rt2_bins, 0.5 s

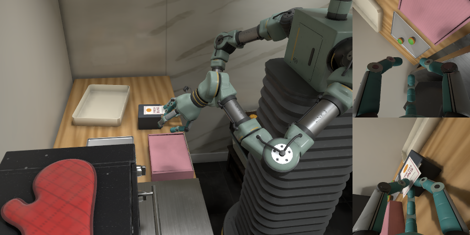R 555 -315 77, 96 -5 -26, -26 2 -97, 11, tips 0 -13 147, 12 7 147, -12 7 147. L 597 79 266, 60 -28 -75, -69 31 -66, 44, tips 0 29 146, 26 -15 147, -26 -15 146. Base. Camera 697 952 870, -12 -83 -55, -99 13 3

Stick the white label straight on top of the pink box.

0 128 128 128 128 128 128 255 128 131 128 124 125 128 132 126 128 128 128 128 128 128 128 176 128 128 128 128 128 128 128 128 128 128 128 128
